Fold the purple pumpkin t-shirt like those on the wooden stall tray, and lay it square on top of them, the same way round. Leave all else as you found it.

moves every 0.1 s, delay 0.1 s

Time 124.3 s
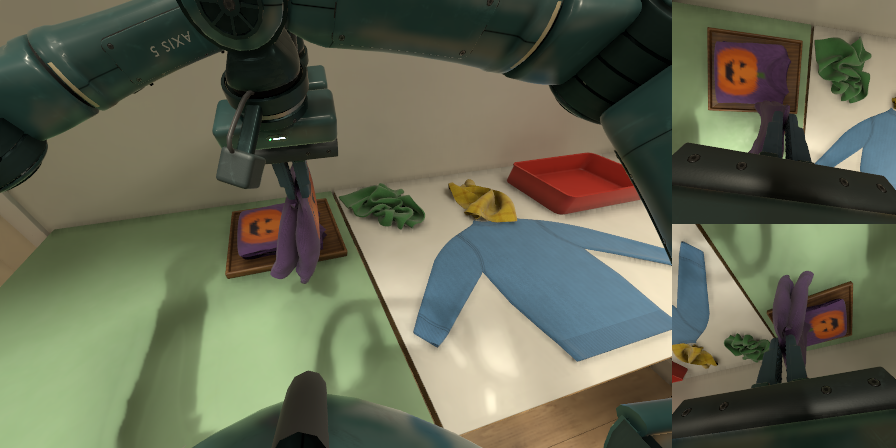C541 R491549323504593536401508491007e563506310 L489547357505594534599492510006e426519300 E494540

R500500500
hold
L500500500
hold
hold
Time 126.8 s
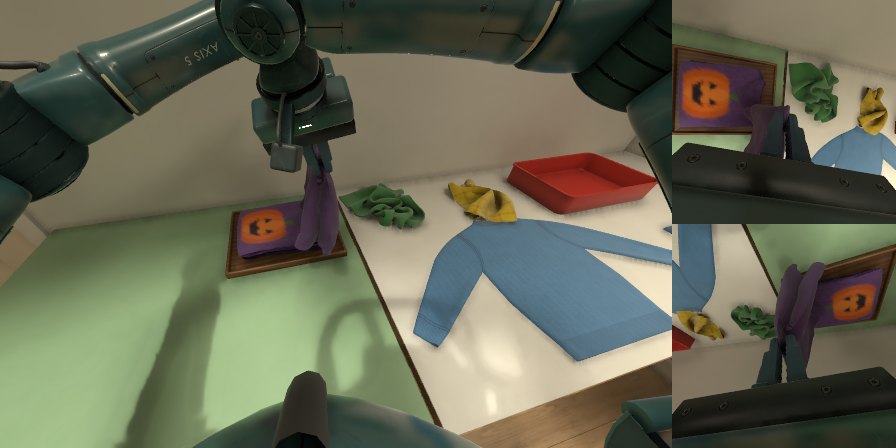C541 R499548341516586548403524490007e566504308 L495547375517588545596476511006e433522303 E494540

R505499516503499495500 L504500516504499496500
R505500516504499496500 L503500517504499496500
R505501516504499496500 L504501517503499495500
R505501516503500496500 L504501517503499495500
R505501516503500496500 L503501517503499496500
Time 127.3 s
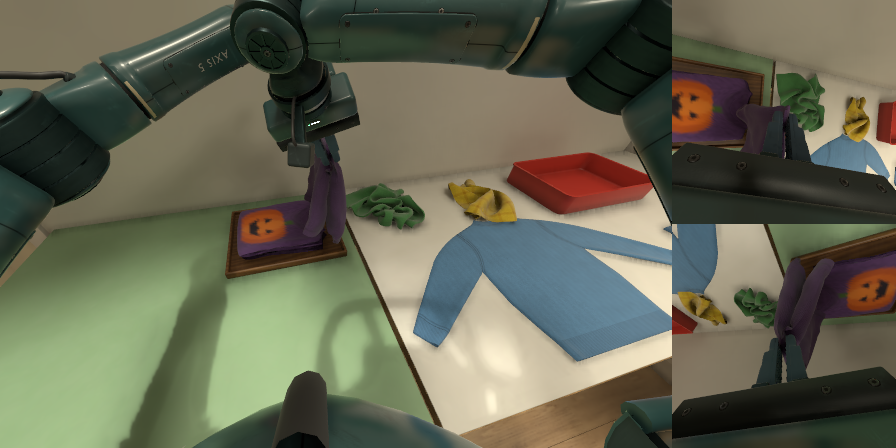C541 R502548350522582553406532490007e565504308 L497547383523583550594467511006e436525304 E494540

R505501516503499496500e497498499 L502501516503500496500
R504501516504499496500 L503501516503500496500
R503501516504499495500 L502502517503499496500
R503502516503499495500 L502502517503499496500
R503503516503500496500 L502502517503499496500
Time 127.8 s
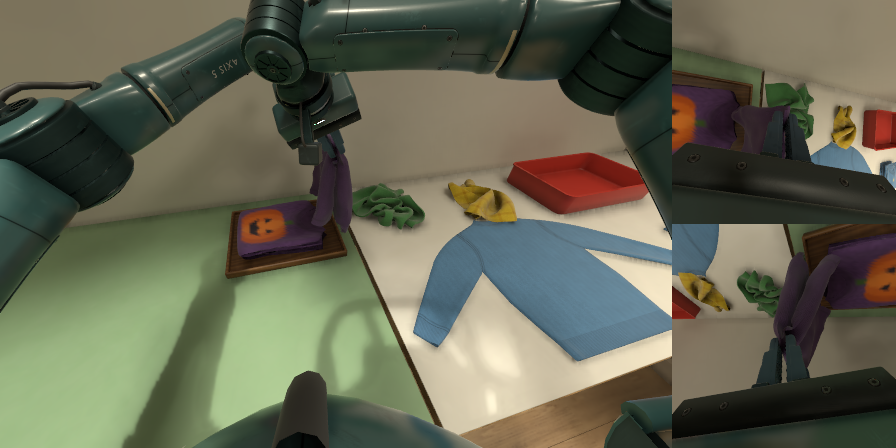C541 R505549359528576558409540491007e563505309 L499548392529579554591460510006e441527305 E494540

R503502516504500496500 L501502516503499496500
R503502514503499496500 L502503515503499496500
R502502512503499496500 L501503513503500496500
R501502510 L501502510502500497500
R500501507502500498500 L499501508502499498500
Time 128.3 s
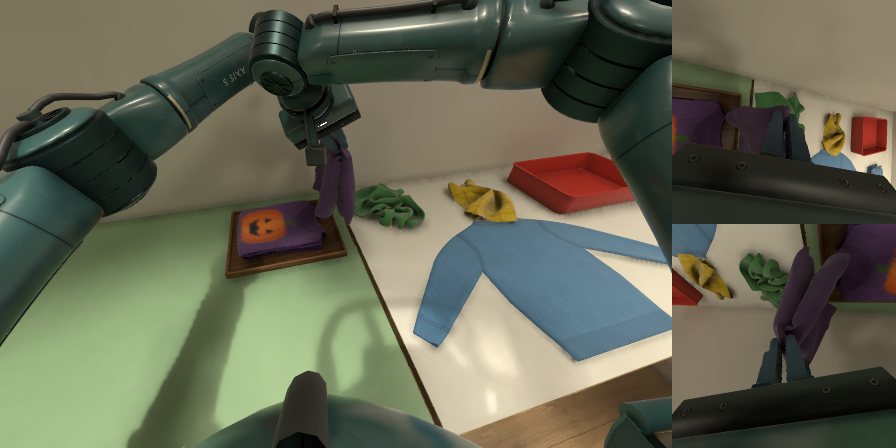C541 R506550366532571562412546492007e561506309 L499549399534575557588454509006e444528305 E494540

R500500503 L500500505
hold
R500500500
hold
hold
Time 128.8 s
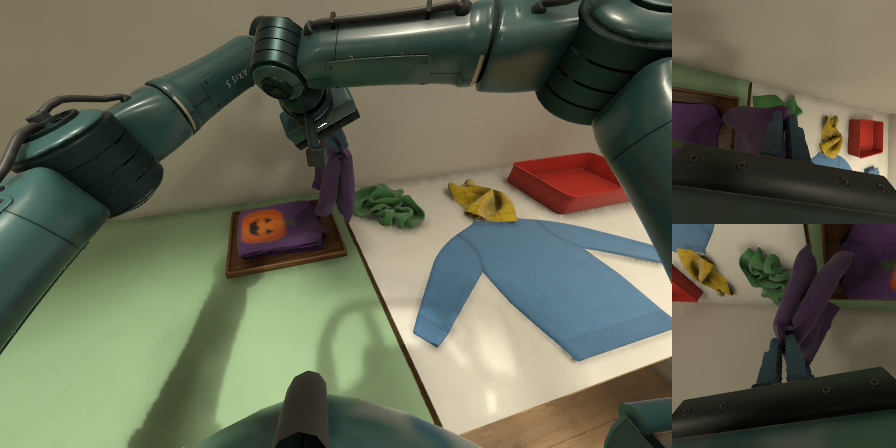C541 R506550368532570563412547493007e560506310 L499549401534574558588453509006e446529305 E494540

hold
hold
hold
hold
hold
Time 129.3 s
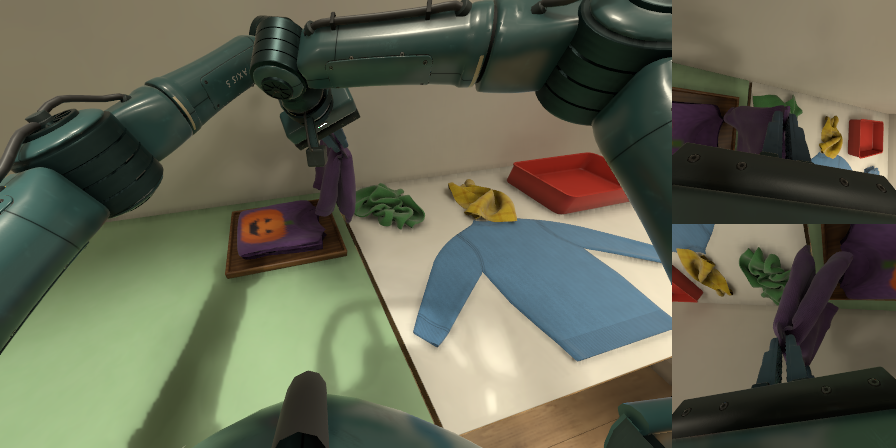C541 R506550368532570563412547493007e560507310 L499549401534574558588453509006e446529305 E494540

hold
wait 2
R502501500 L502501501
R504502500501500499500 L504503501501501499500
R506503501501500498500 L506504501501501498500
R506504501501500498500 L506504502501500498500
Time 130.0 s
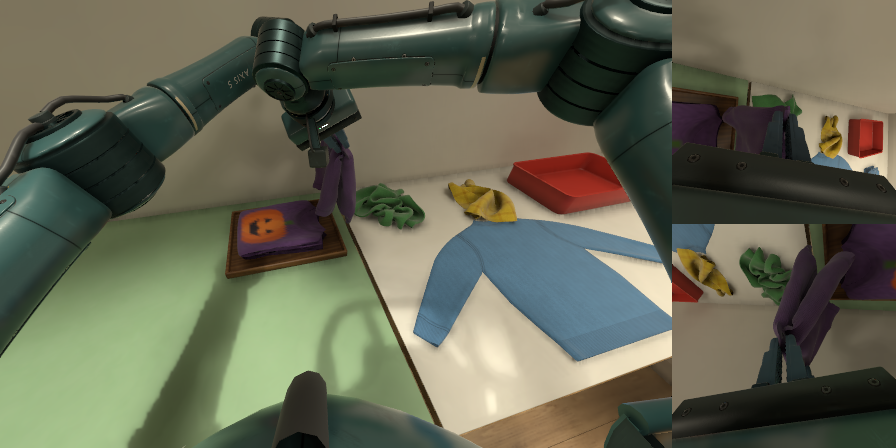C541 R507551368533570564412548493007e561507310 L501550401535573558587452508006e446529305 E494540

R506505501501501498500 L507505502502500498500
R506506501502501498500 L506507502
R505507501502501498500 L505508502502501498500
R505508501502501498500 L505508502502501497500
R504509501502501497500e499500500 L503509501502500497500
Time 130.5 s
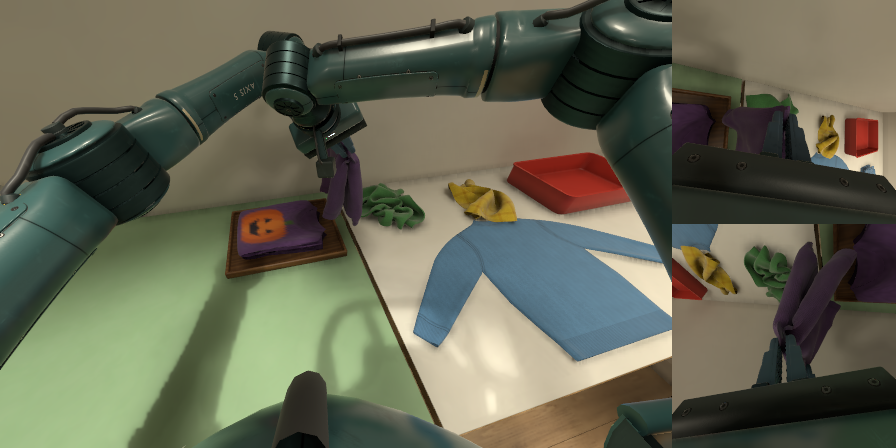C541 R510554369536567565414551495007e562508310 L504553402538570560586449506006e446533306 E494540

R502509500502500497500 L502510501502500497500
R499510499 L499511500
R497512498500500500500 L497512500500500500500
R493513498499500501500 L494513499
R490513498499500501500 L491514498500500501500
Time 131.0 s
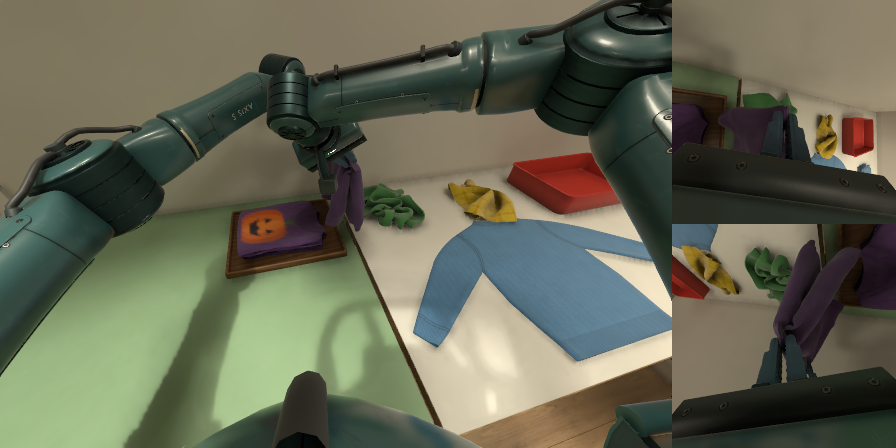C541 R510560369537565566415553496007e561510311 L504559402540569561584446506006e441537306 E494540

R489512497499500501500 L489514498499500501500
R489511496499500501500 L488513497499500502500
R489510496499500502500 L488510497499500502500
R488508497499499502500 L488508497
R488506497499499502500 L488507497499500501500
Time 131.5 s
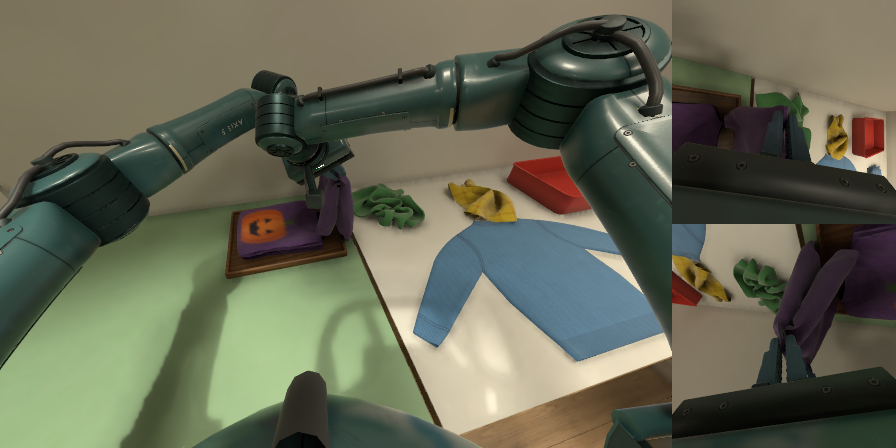C541 R504567367535567565413550495007e556514313 L498565400538570560585448506006e435540305 E494540

R487505496499499502500 L487506498499499502500
R486504496498500502500 L487504497499499502500
R487504496498500502500e490500499 L486504497499500502500
R486504496499499502500 L486505497498500502500
R486504496499499503500 L486505497498499502500
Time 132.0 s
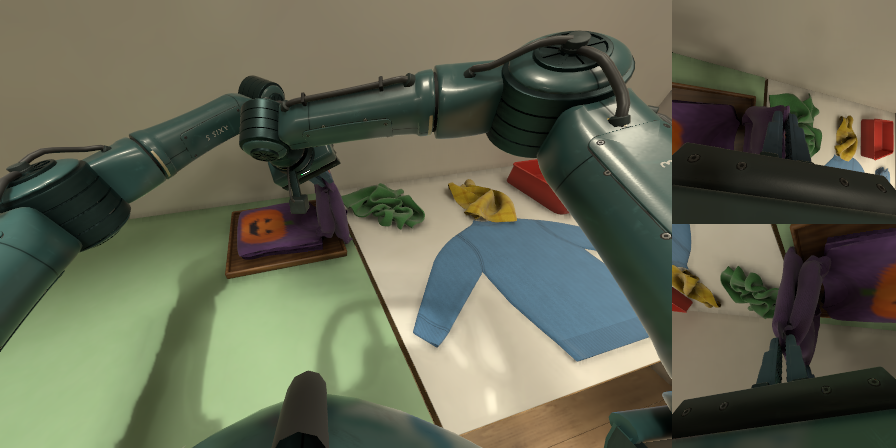C541 R497570366532571563412546492007e551515313 L491568398535573559587451508006e430541304 E494540

R486505496499499503500 L486505496499499502500
R486506496499499502500 L486506496499500502500
R486507497499499502500 L486508497499500502500
R486508497499499503500 L486509497499500502500
R486509496499499503500 L486509497499499502500
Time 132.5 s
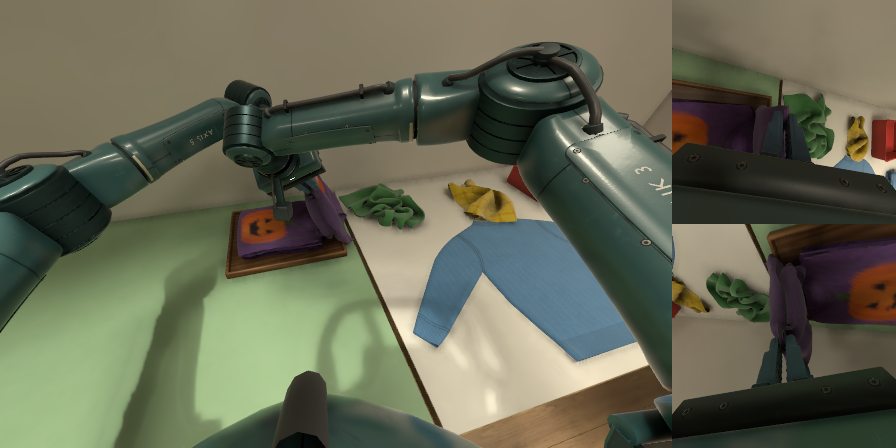C541 R490573364527573562410542490007e547518313 L483572396532576557589455510006e424542303 E494540

R486510496499500503500 L487510497499499502500
R486510496499500503500 L486511497499499502500
R486511496498499502500 L486511496499500502500
R487511496498499502500 L486511497499500502500
R486511496499499503500 L486511497499500503500
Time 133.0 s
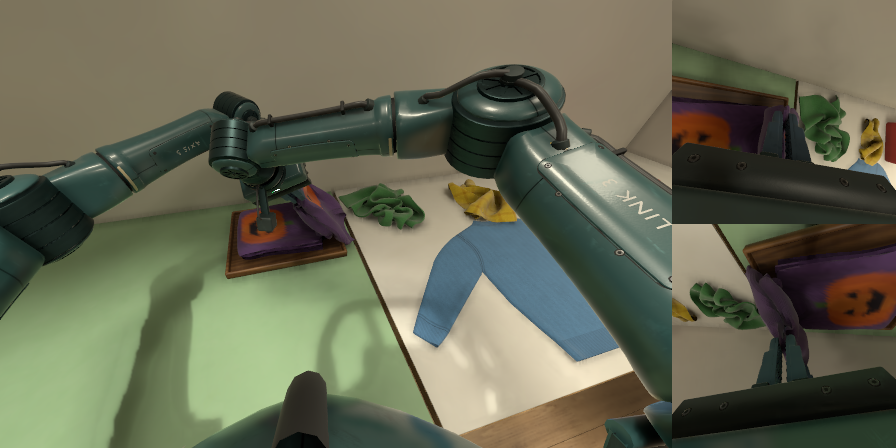C541 R482579362523576560408537488007e542523313 L475577394529578556590459512006e419544301 E494540

R486510497499499503500 L486511497499499503500
R486511496499499503500e492503498 L486511496499499502500
R486511496499499503500e492504498 L485512496499499502500
R485510496499499503500 L485511497499500502500
R485511496498499503500 L486511497499500502500
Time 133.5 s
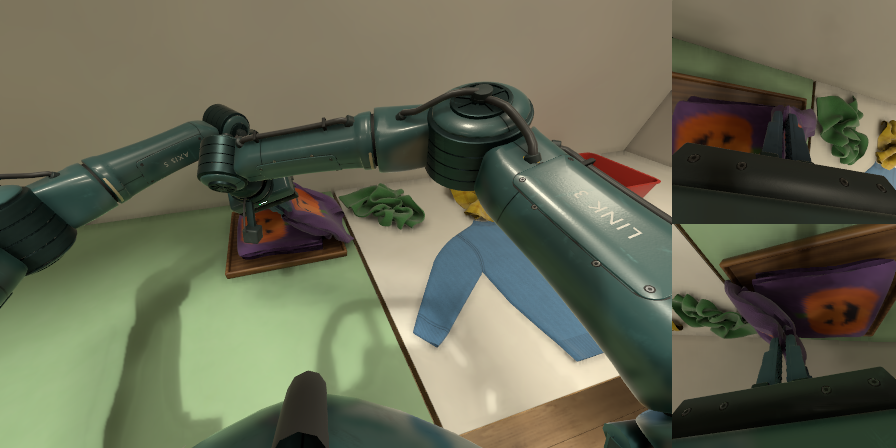C541 R474584360517579559406532486007e537526313 L468583392524580555592463513006e414546299 E494540

R485512496498499504500 L485511496499499502500
R485511496499499504500 L485512496499499502500
R485511496499499503500 L485512496498499502500
R485511496499499503500 L486511497498500502500
R485511496499499504500 L485511497499500503500
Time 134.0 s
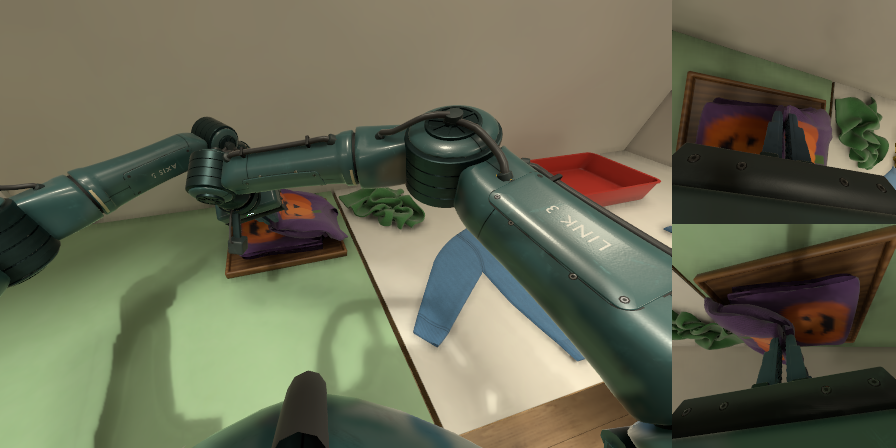C541 R466591358512581557405526483007e532531312 L460589390521582553593466515006e410548296 E494540

R486510496498498504500 L485510496499499503500
R486509496498498504500 L486510496499499502500
R486509496499499504500 L486509497499499502500
R485509497499499504500 L485509497499500503500
R486508497498499503500 L486509496499500503500
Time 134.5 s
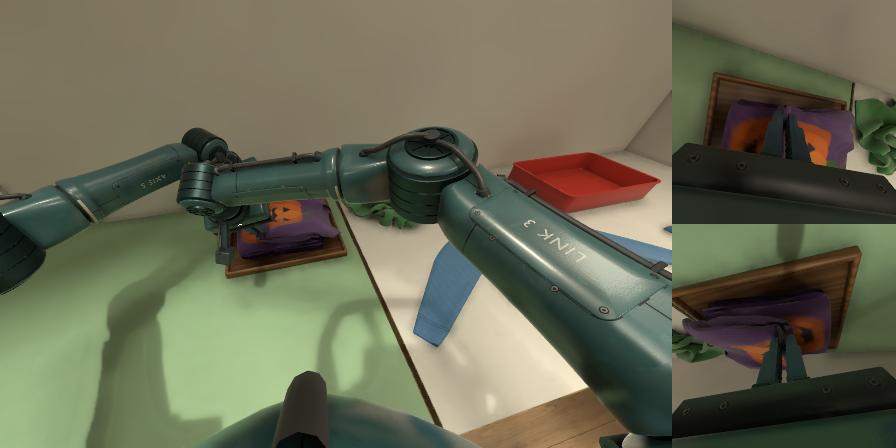C541 R459595356506583555404519481007e529535311 L453594389517584552594470517006e407549295 E494540

R488508497498499503500 L487508497499499502500
R488507496499499503500e495503497 L489507497499499502500
R490506497499499503500e496500497 L490506498499500502500
R491505498499499503500e497502498 L491505498499500502500
R492504498 L492505498
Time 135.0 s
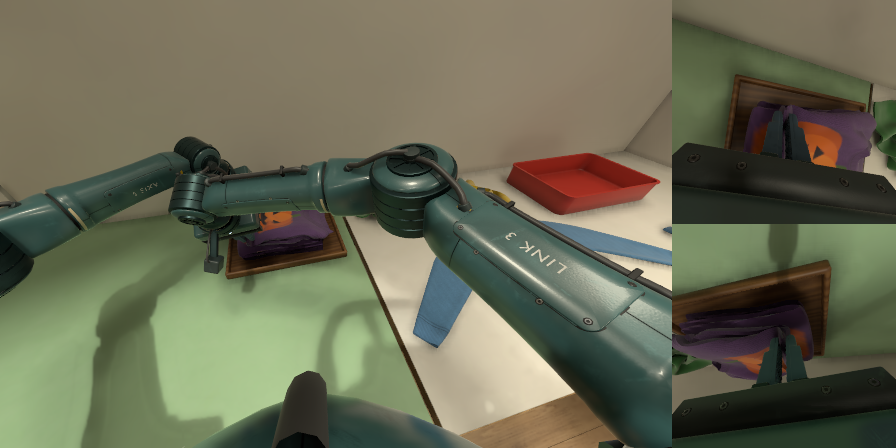C541 R453599354500585553403513479007e525538309 L446598387514585550595475518006e404550293 E494540

R494503498500499502500 L494503499
R495504498 L495504499499500501500
R497502500499500501500
hold
L499501500
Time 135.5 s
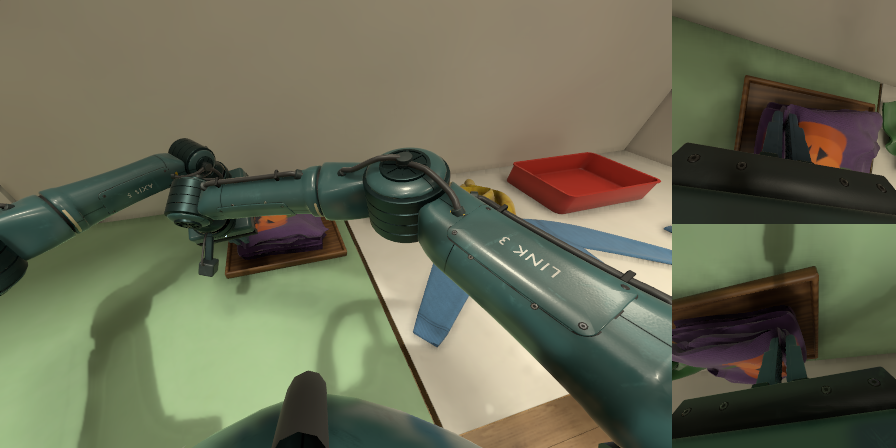C541 R450601354498585552403511478007e523539308 L443599386512586549595476518006e403551292 E494540

hold
hold
R499499500500499502500 L498500500500499502500
R498498500499499504500 L497500500500499502509
R497498500499499504500 L497499499500499502500
R496498499499498504508 L496499499500499503515
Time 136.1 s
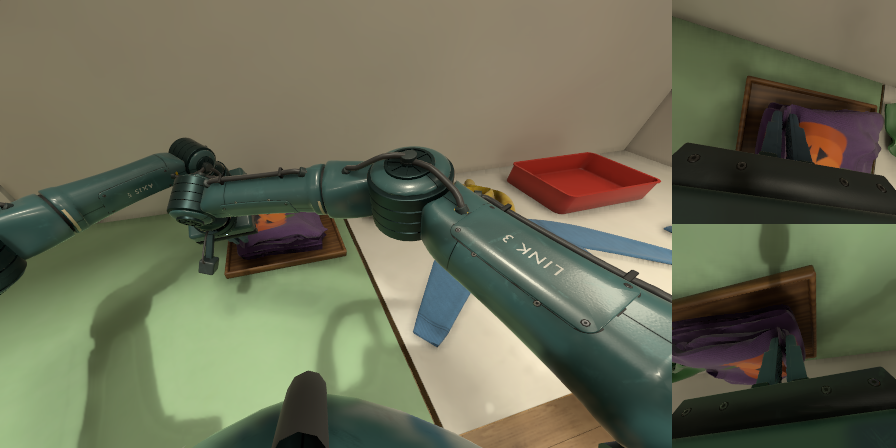C541 R449600354494585552403507477007e524539309 L442599386510586549596478519007e403550292 E494540

R495498498499498504500 L496497499500499503509
R496498499499499504515 L496497500499499502510
R496498499500499503500 L496497499499499502500
R496497500500499503513 L496498499499500502515
R496497500499499503500 L496497499500500502500
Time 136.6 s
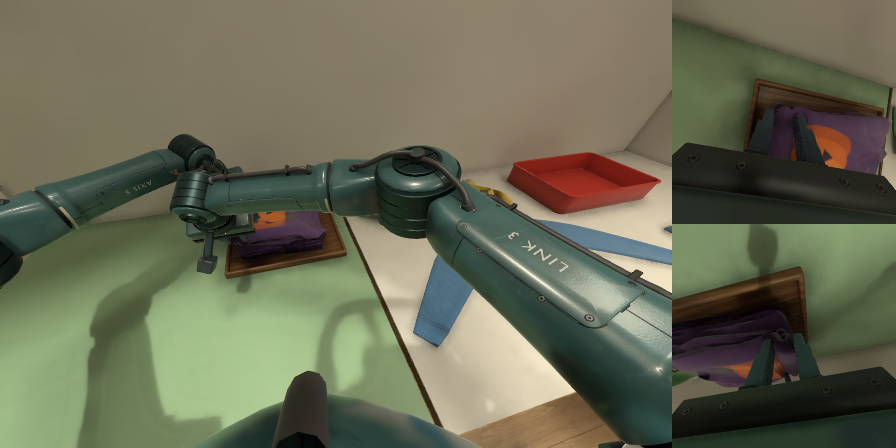C541 R447599353487585550403500475035e527539310 L440598385505587548596483521035e403549292 E494540

R497496499499499503508 L496497499500499502508
R497496499499500503500 L497496499499499502500
R498495499499500503500 L498494499499500502500
R498493499 L499492499499500502500
R499490498500499501504 L499491498500499503503
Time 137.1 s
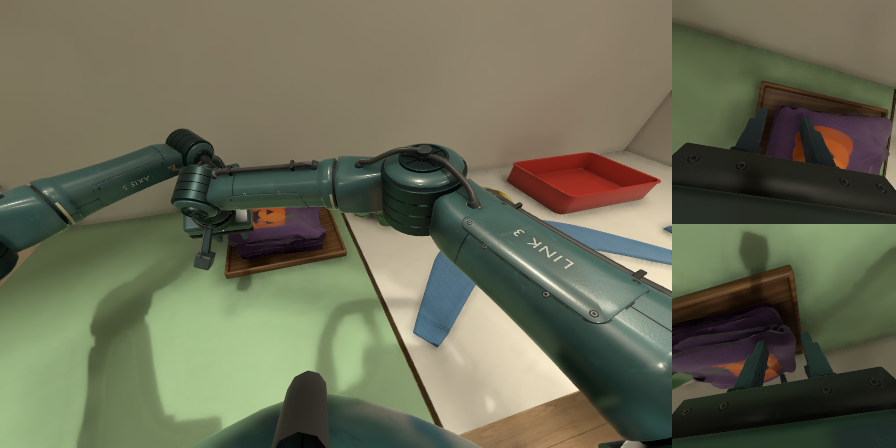C541 R445597352483586549404495474043e528539311 L439596385502588547597486522043e403547292 E494540

R499488496500499502500 L499489497500499503500
R500487496 L499487496499499502500
R500485495500500501500 L500484496499500502500
R501483495500500501503 L500484496499500502504
R501482494499499502500e506486501 L500482496499499503500
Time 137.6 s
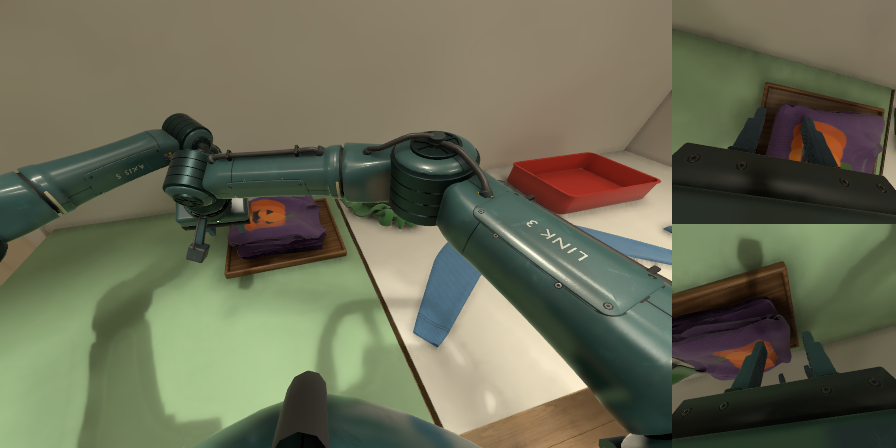C541 R445590350480585549404493473050e530536311 L438589383497588547597491523050e402544292 E494540

R501483495e505489501 L501483496
R501489497e503493500 L501489497
R500497499e501498500
hold
hold
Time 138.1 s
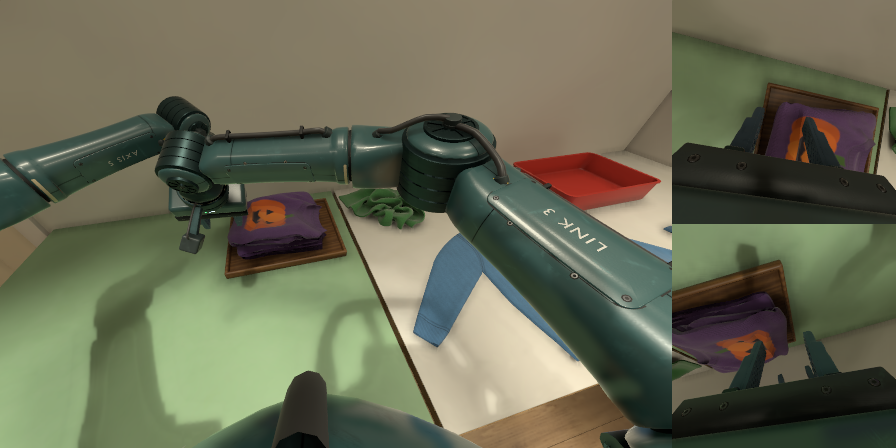C541 R446584348478585548404491472050e532532312 L438583382495589546597493524050e402541292 E494540

L500501500500500501500
hold
R502499498500500500504
R506497495 L500498500
R511494493499500499500 L501497500500500500505
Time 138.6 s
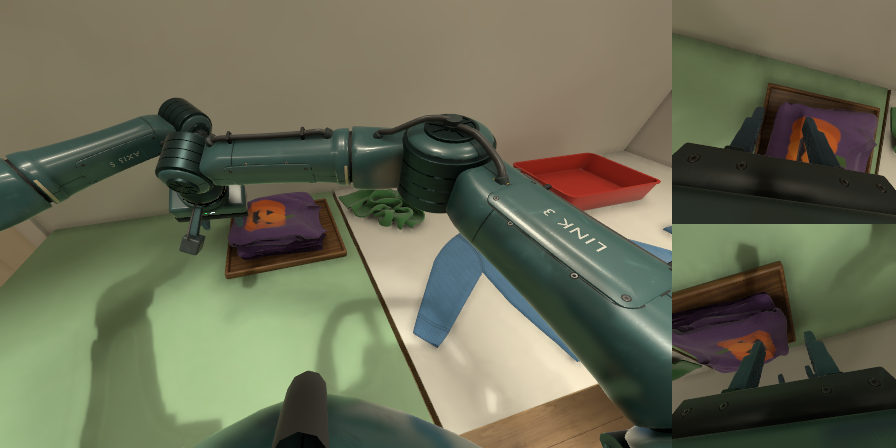C541 R447584347478585548404491472054e533531312 L438583382494589546597494524050e402541292 E494540

R515492491498500499500 L501497500
R518491488497500499500 L502497501499500500500
R522490487497501498500 L503496501
R525489486497501498503 L504497501499500500500
R526490486497500498500 L504497501
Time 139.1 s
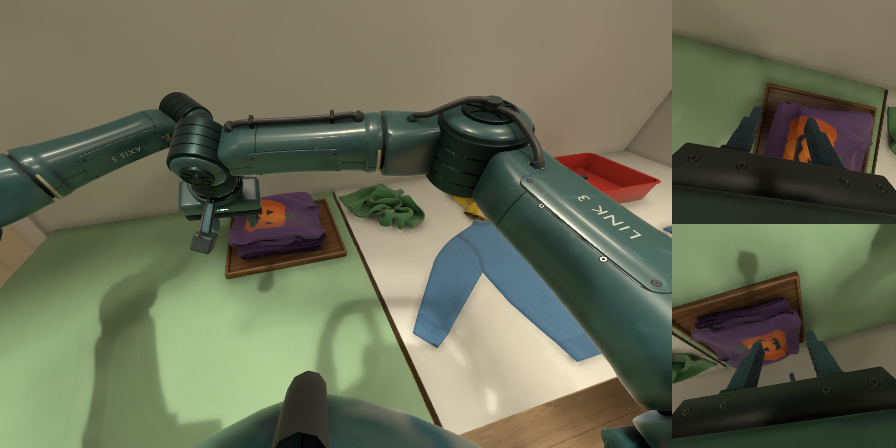C541 R456579342481587544404492473054e541528314 L439582382494589545597494524055e403540293 E494540

R526491487497500498500e522490502 L505498501499500501504
R526492488497500498500e522490501 L505498501
R528493488497500497504 L506499501499500500506
R528495489497500497500 L508500502499500500500
R529497490496500498500 L511501503499500501503
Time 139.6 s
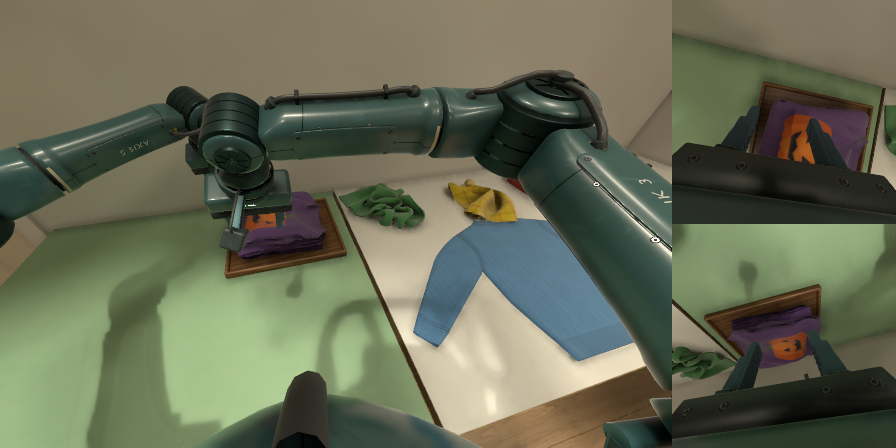C541 R472574334484591539404495474061e556523316 L443580383494590543597495524062e407539295 E494540

R529498490496500498500 L513502504
R530498491496501498504 L516502504499499501500
R530498492496501498500 L519503504
R531499492496500498500e527498497 L521503505499500501505
R532499492496500498500e528496495 L521504505
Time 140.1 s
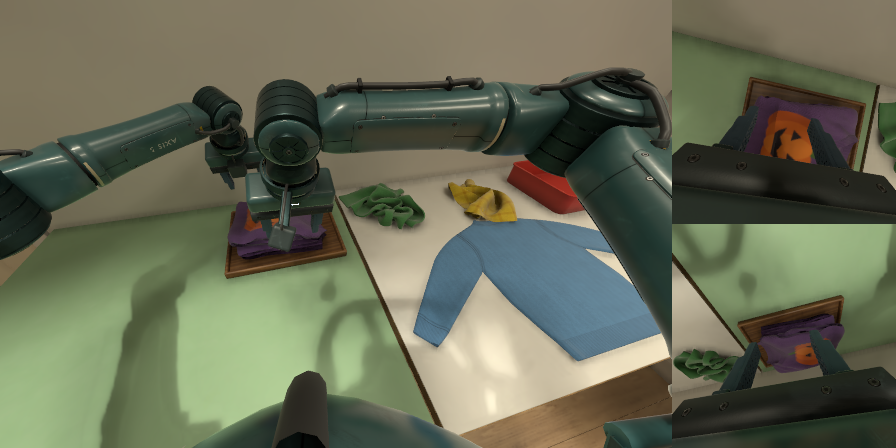C541 R488573330487594533403496475065e571522315 L452582385492591541597498524070e415539300 E494540

R532498493496500498504 L520504504499500501500
R533498493496500498500 L519505504
R534499494496500498500 L517505504500500501505
R534499494496500498500 L515505504499500501500
R534499495496500498505 L512505503
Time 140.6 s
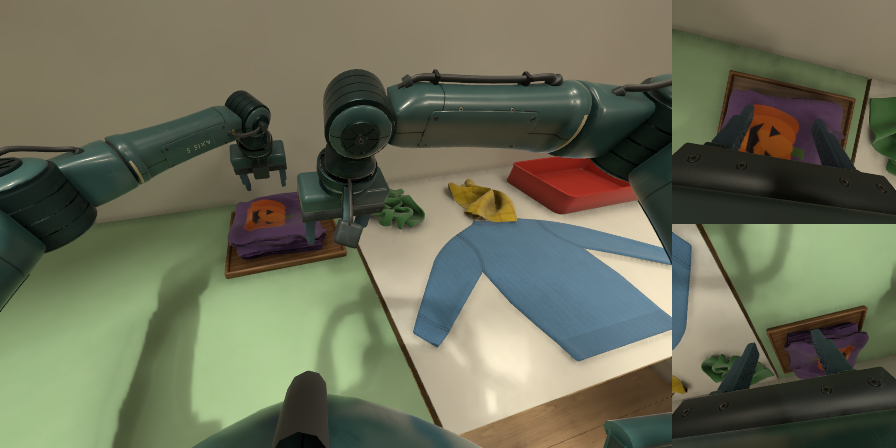C541 R506572326490596526403497475069e587523311 L462584387490591540597500525075e425539303 E494540

R535499495496500498500 L508505502
R536500495496500498500 L504506502500500501500
R537500496496500498500e530502483 L503508502
R537500497496500498504 L503510503500500500504
R537499498497500498500 L502511503
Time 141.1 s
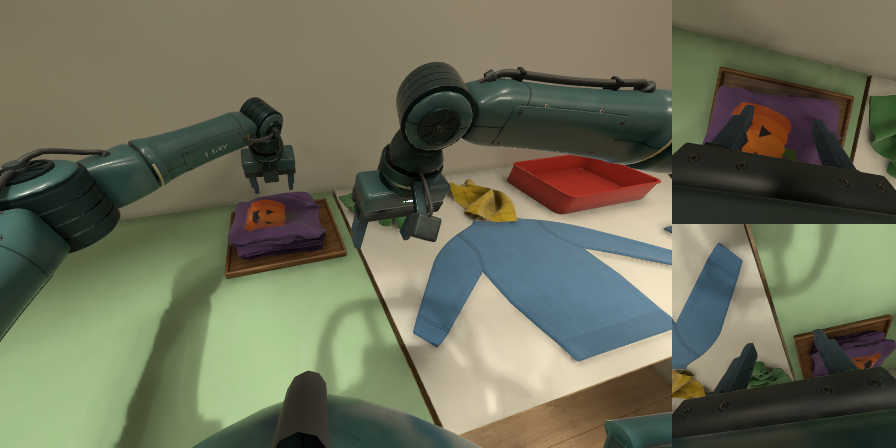C541 R526572324493598519403498475078e604525303 L465588389489591539597501525075e429541304 E494540

R535499498497500498500 L501511503
R531500499497500498500 L500509503500500500497
R526500499497501498500 L500508502
R521500500 L500507502
R513500500499500499505 L500505501
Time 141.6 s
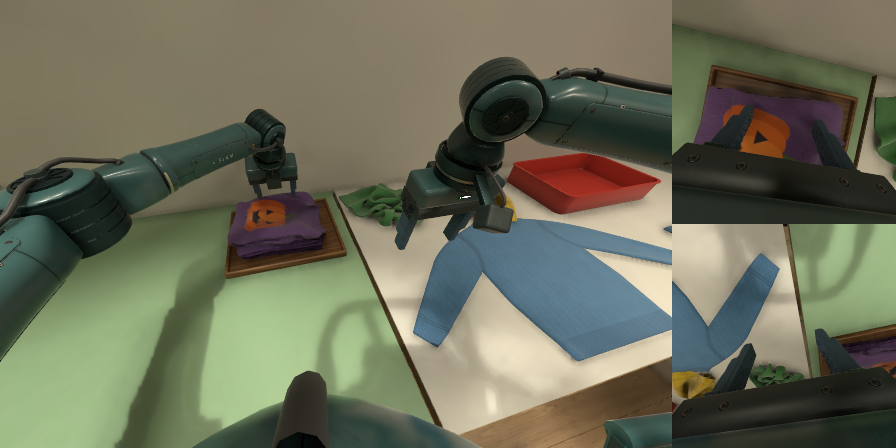C541 R541572323496599515403499475078e614528295 L465593390490591539597500525076e430543305 E494540

R506500500
hold
R500500500500500500497
hold
hold
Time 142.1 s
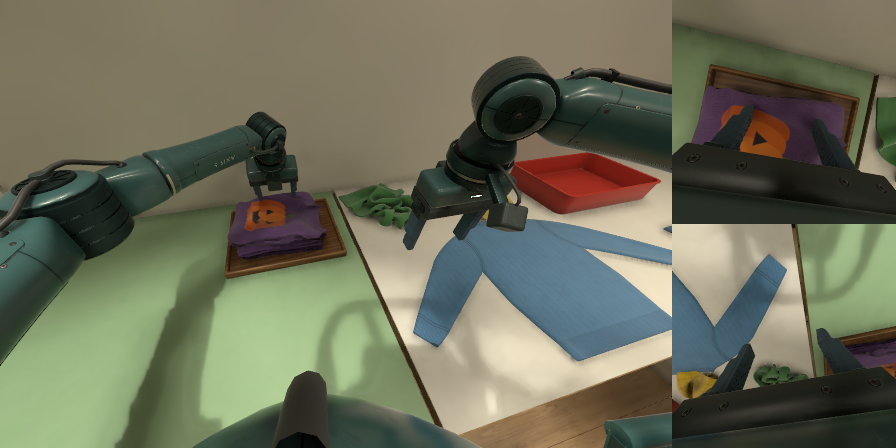C541 R544572323496599514403500475080e617529293 L465594390490591539597500525076e431544305 E494540

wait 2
L499501500
L499503501
L500506501
L501506500
L500506500
